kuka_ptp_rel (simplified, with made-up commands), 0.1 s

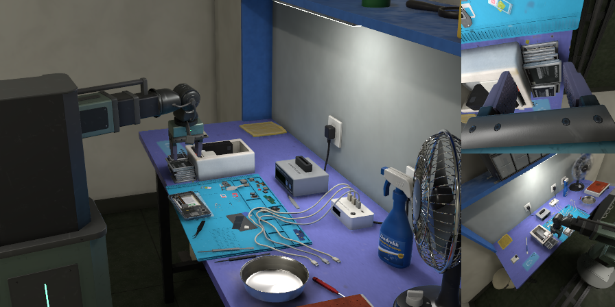R joints 80 45 45 8 -88 102, 162 -486 101, 15 -1 -99, 4 100 -1, 65. Torso joints 572. Camera -1479 70 762, 86 -37 -36, -40 -92 -1

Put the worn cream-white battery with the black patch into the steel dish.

PTP_REL {A1 -2.04, A2 8.2, A3 8.1, A4 1.24, A5 0.83, A6 2.13}
GRIP(76.3)
